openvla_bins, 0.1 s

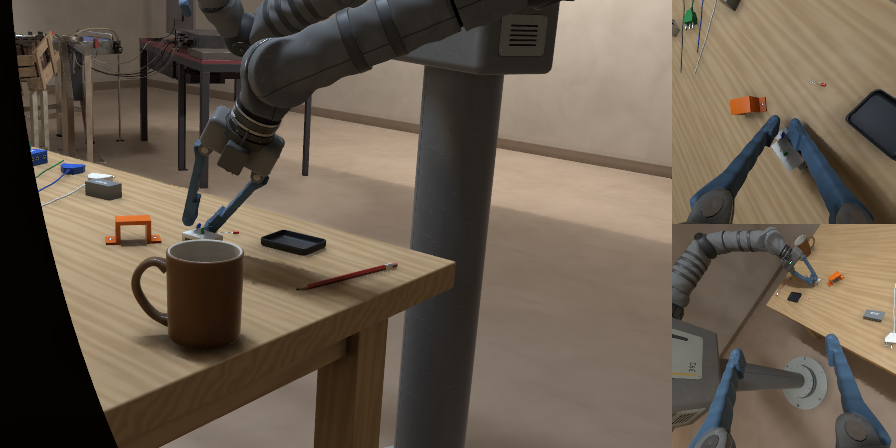R -208 -418 1538, 39 79 -48, -91 41 -7, 124. L -185 -7 1177, -46 72 52, 88 46 14, 14. Camera 1169, 5 -96 -27

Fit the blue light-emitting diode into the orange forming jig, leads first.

128 128 128 128 128 128 255 129 128 128 128 127 132 29
